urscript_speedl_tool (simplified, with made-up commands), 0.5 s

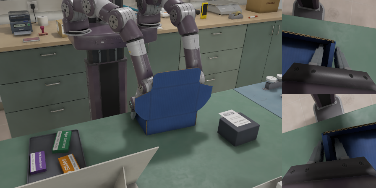R -13 661 1051, -19 89 42, 94 5 33, 34. L 207 659 1132, -11 87 47, 94 -6 33, 34. Base. Camera 689, 0 46 89, 100 -1 0

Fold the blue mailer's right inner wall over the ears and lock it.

right: speedl(in_tool([0.032, -0.003, -0.097, -0.04, -0.39, -0.02]), a=5)
right: rq_move(163)
left: speedl(in_tool([0.032, 0.005, -0.096, 0.06, -0.41, 0.03]), a=5)
left: rq_move(162)
set_base([0.000, 0.000, 0.000])
